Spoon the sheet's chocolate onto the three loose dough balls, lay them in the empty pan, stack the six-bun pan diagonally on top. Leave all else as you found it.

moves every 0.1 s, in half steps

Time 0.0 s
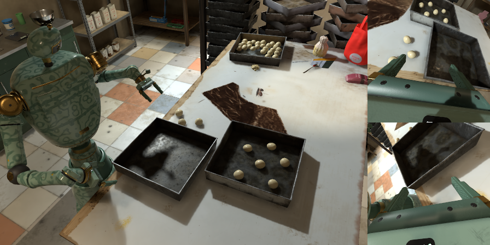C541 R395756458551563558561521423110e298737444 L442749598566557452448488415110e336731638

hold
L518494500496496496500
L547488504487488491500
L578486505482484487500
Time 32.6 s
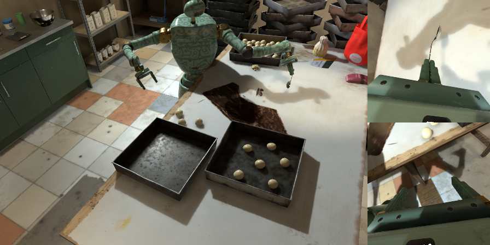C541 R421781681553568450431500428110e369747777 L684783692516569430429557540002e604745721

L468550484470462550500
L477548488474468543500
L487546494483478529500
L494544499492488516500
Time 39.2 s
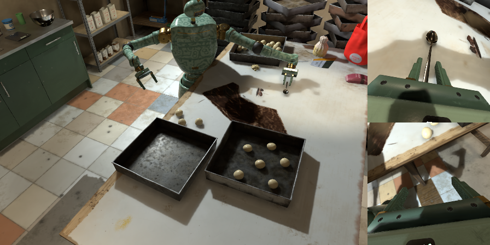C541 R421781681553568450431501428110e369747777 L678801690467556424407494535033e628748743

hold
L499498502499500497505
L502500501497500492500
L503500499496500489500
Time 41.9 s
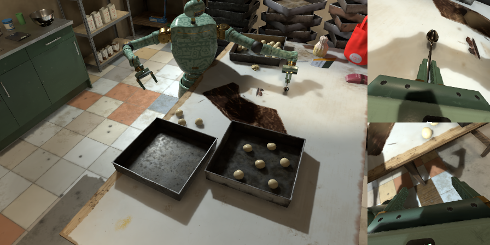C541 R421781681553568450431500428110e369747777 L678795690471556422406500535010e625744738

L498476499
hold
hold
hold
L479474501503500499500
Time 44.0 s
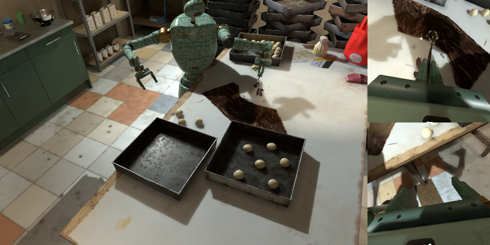C541 R421781681553568450431500428110e369747777 L620772678471568433408500540010e566717710

R499488502e497482501 L499486502e504478506
R501470503e496460503 L501470503e507444517
R500452504497500501500e498448504 L502454505497500501500e512420526
R500444504e500448504 L500444504e510414530
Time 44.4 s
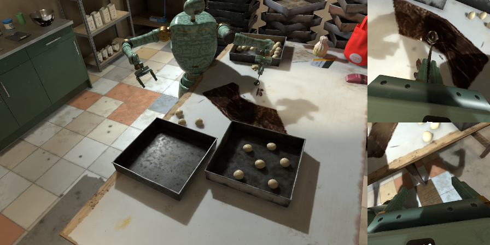C541 R421775681553568449431500428110e368740777 L620766678471568432408500540010e568707713

R499444502e501456503 L499442502e506420528
R497456501e504468502 L500454500e504436522
R499464502e504474500 L500462500e505446521
R500464500e504472500 L500464500e505448521
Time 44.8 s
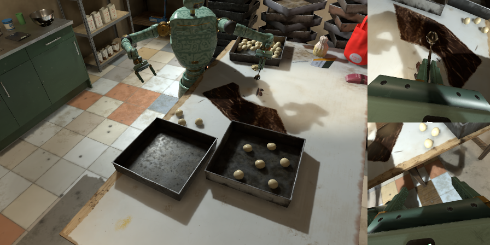C541 R421765681553568449431500428110e369732778 L620756678470568432408500540010e569692719

R500464500e504470500 L502464501e508446520
R500466500e505470498 L500466500e508448520
R500478500503500499500e507474499 L500476500501500498500e509454518
Re504486500 L500492500e509470513
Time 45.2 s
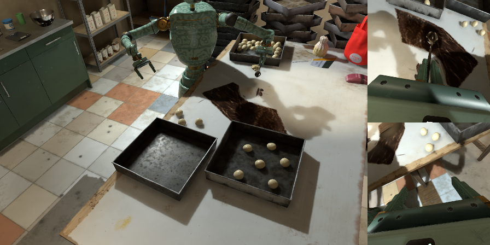C541 R421758681553568450431500428110e370726777 L620749678471568433408500540010e571681723

R500500500
hold
hold
hold
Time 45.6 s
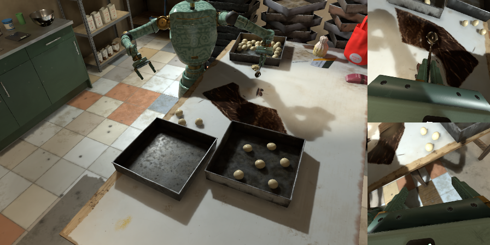C541 R421759680553568450431501428110e370726777 L620749678471568433408500540010e572680723

hold
B501494501
B503485502
B506475503
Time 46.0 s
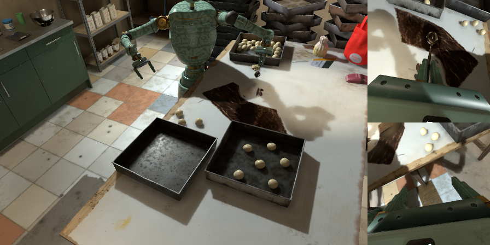C541 R420758680553569450431500428110e367726776 L619749678471568433408500540010e569680723

B508466504
B510457505
B512449506
B514444507
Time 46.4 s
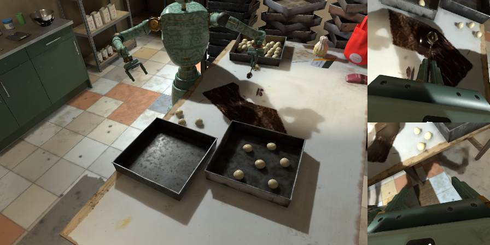C541 R404758674554568451432500427110e350726770 L603749675472568432408500539010e553680719

B515439508
B515435508
B515433508
B516433508
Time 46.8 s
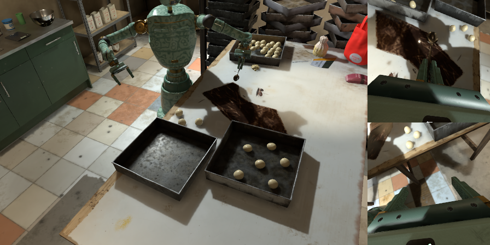C541 R379758664555568452434501425110e325726759 L578749670474568432407500536010e528680713

B516434508
B515437508
B514441507
B512447507
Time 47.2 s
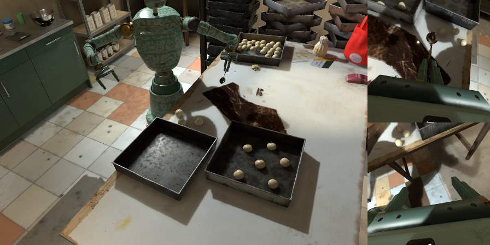C541 R356759654556568453436501424110e299726747 L555749665475568431406501534010e504680707

B511454506
B509462505
B507470503
B504480502
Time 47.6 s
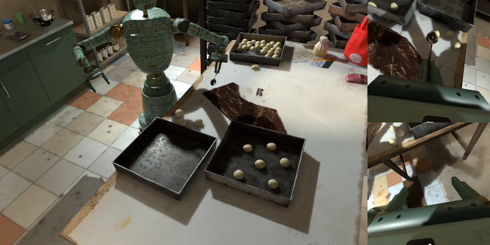C541 R341759648557568454437501423110e283726740 L540749661476568431406501533010e488680702

B502491501
hold
hold
hold
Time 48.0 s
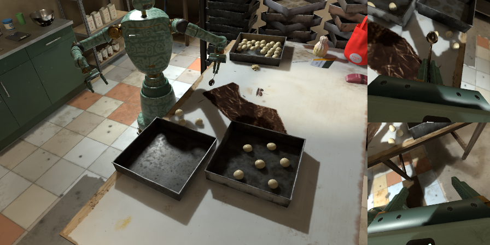C541 R340758647557568454437501422110e281726739 L539749661476568431405500533010e486680702

hold
hold
hold
L520516532503498495500
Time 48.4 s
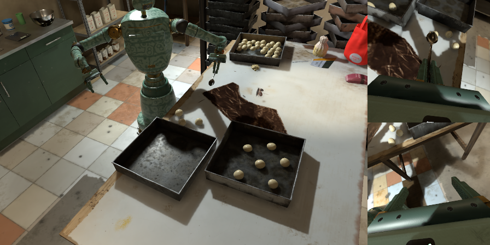C541 R340758647557568454437501422110e281726739 L538749661476568431405500533010e486680702

L537532564507496490500
L551546586509496487500
L557556596511496487500
L559560601511496487500
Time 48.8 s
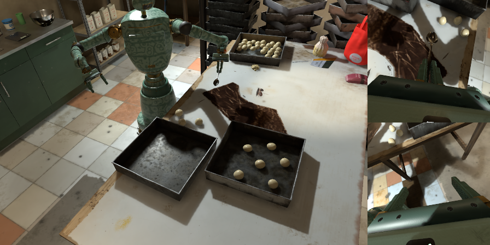C541 R339758647557568454437501422110e281726739 L548759677484574435405507530010e493685701

L559560601510496485500
L559558601511496483500
L559556601513496484500
L558554603513498484500e550562512
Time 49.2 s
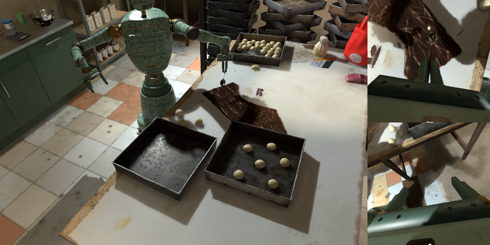C541 R339758647557568454437501422110e281726739 L560771699495580441405515529010e505696703

L557554600512498481500e546564514
L554552597514498480500
L548548582513498482500
L529546539509498487500
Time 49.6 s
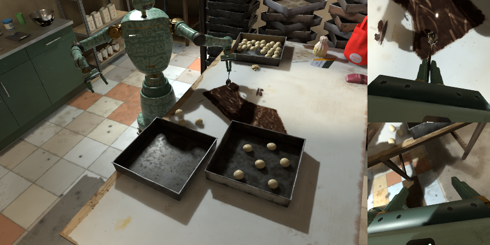C541 R340758647557568454437501422110e281726739 L572783719506585448408524529010e515709707

L508544493504498491500
L492534453
L487522433
L486514421
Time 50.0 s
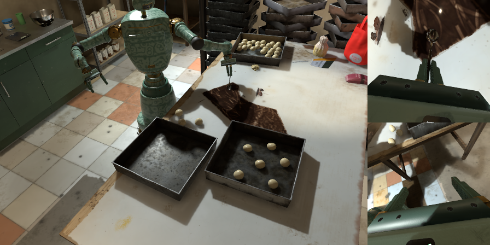C541 R339758647557568454437501422110e281726739 L572790711510586450408527529010e510714705

L487508419
L485504419
L485502419
L485502419
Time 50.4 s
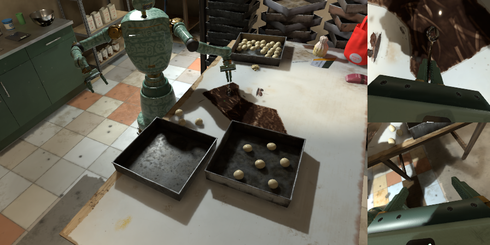C541 R340758647557568454437501422110e281726739 L569792694510586450408527529010e501715701

L485502419
L485502419
L485504419e471516495
L487504419
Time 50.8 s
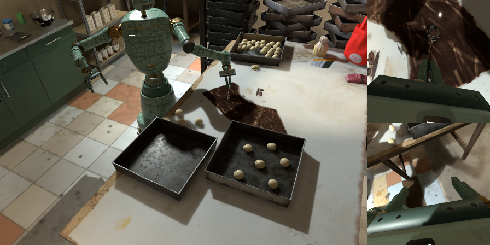C541 R340758647557568454437501422110e281726739 L566792676510586451408527529010e494717699

L487504419
L485502419500500500500
L484502420
L486502421
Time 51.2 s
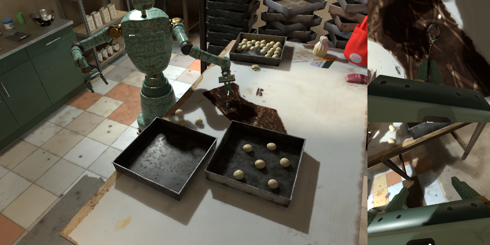C541 R339758647557568454437501422110e281726739 L563793658510587451408527529010e492719699

L486498421
L488478427
L489456436498502499500
L483440445497518496500
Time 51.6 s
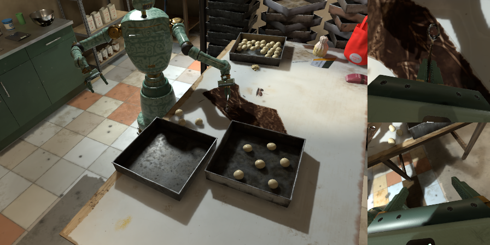C541 R340758647557568454437501422110e281726739 L561789642510587451409527530010e493719699

L472438453496536491500
L456446458493554487500
L442456460488568485500
L436462463485572481500
